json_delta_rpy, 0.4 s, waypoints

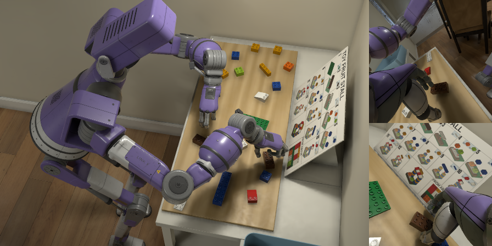R 628 -83 62, 0 -1 -100, 99 17 0, 54, tips 15 12 124, 24 81 125, 6 81 125, -10 40 66. L 400 36 97, 0 0 -100, 8 100 0, 54, tips 15 -12 125, 24 -81 125, 6 -82 125, -10 -40 66. Base. Camera 507 -1076 1498, -10 61 -79, 99 10 -5

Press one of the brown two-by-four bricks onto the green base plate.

{"right": {"position": {"x": 0.5, "y": 0.4, "z": -4.9}, "rotation": {"roll": 0.5, "pitch": 0.2, "yaw": 0.3}, "thumb": {"thumb_x": 0.2, "thumb_y": 0.0, "thumb_z": 0.1}, "index": {"index_x": 0.0, "index_y": 0.4, "index_z": 0.0}, "middle": {"middle_x": 0.0, "middle_y": 0.0, "middle_z": -0.1}, "ring": {"ring_x": 0.0, "ring_y": 0.0, "ring_z": 0.8}}, "left": {"position": {"x": -16.1, "y": -53.5, "z": -40.0}, "rotation": {"roll": 0.0, "pitch": -0.1, "yaw": -24.6}, "grip": 0.57, "thumb": {"thumb_x": 0.0, "thumb_y": 0.7, "thumb_z": 0.0}, "index": {"index_x": 0.0, "index_y": -0.2, "index_z": 0.0}, "middle": {"middle_x": 0.8, "middle_y": 0.1, "middle_z": 0.0}, "ring": {"ring_x": 0.0, "ring_y": 0.0, "ring_z": -0.1}}}
